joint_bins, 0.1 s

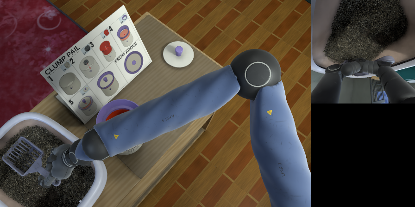R joints 119 23 -118 107 -33 -1 39, 835 131 152, 38 50 -77, -76 65 5, 0, tips 0 -2 164, 15 -27 118, -15 32 179. Torso joints 532. Base. Camera 444 -27 1173, 30 -26 -92, -65 -76 0

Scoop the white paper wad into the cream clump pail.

128 118 131 123 124 133 136 0 128 128 128 128 128 128 128 128 128 126 128 128 128
